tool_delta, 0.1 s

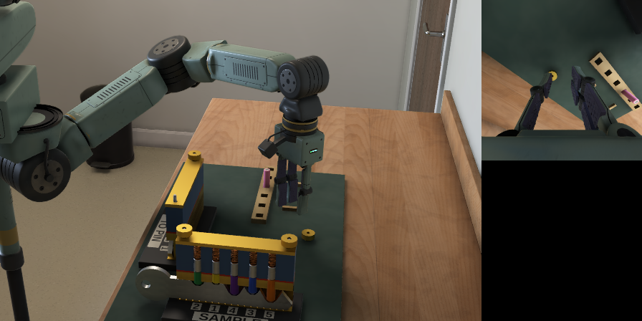R 113 650 1162, -1 100 1, -57 -1 82, 35. Base. Camera 744, 1 44 90, 100 -2 0

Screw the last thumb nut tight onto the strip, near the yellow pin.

R486480526501499497500 B500500500
